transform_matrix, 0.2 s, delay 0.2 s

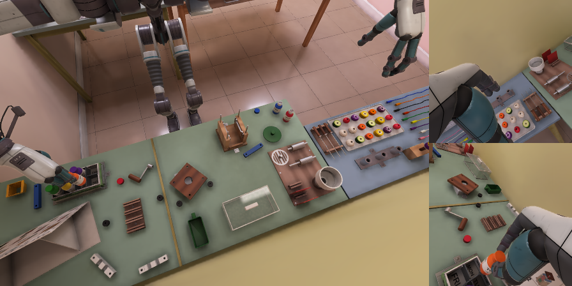R 663 -406 147, 1 0 -100, 78 62 1, 8, tips 22 38 153, 24 78 155, 9 55 79. L 598 659 325, 0 0 -100, -100 0 0, 119, tips 22 14 152, 30 -130 154, 6 -130 154. Base. Camera 957 14 767, -41 12 -91, 27 96 0
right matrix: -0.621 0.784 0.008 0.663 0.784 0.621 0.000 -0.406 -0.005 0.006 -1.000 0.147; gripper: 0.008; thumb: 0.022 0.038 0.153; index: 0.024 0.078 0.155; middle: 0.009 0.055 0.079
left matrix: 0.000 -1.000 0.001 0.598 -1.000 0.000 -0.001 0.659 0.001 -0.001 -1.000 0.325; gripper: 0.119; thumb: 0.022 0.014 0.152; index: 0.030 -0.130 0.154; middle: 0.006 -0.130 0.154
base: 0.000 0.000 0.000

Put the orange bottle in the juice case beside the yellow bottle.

right matrix: -0.594 0.805 0.001 0.654 0.805 0.594 -0.005 -0.431 -0.005 -0.002 -1.000 0.124; gripper: 0.000; thumb: 0.022 0.049 0.150; index: 0.025 0.067 0.152
left matrix: 0.000 -1.000 0.000 0.599 -1.000 0.000 0.000 0.660 0.000 0.000 -1.000 0.325
